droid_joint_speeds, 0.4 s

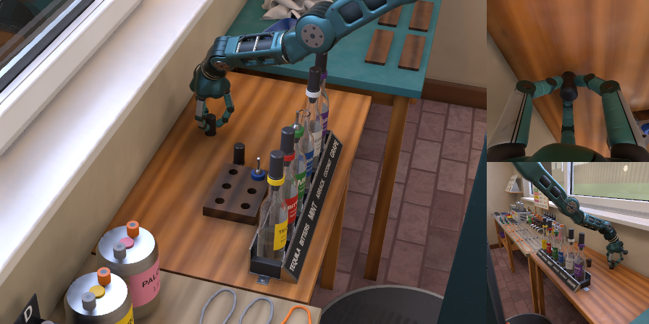R joints 1 39 29 -32 -36 -130, 613 -45 35, 0 0 -100, -86 51 0, 22, tips 0 -18 152, 18 10 152, -16 10 152. Torso joints 725. Base. Camera -208 1405 1174, 36 -71 -60, -88 -46 3

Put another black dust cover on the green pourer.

[0.00, -0.06, 0.19, 0.09, -0.11, -0.11, 0.96, 0.000, 0.010, -0.007, -0.014, -0.006, -0.011, 0.012, -0.006, -0.009, 0.000, 0.000, 0.000, 0.000]
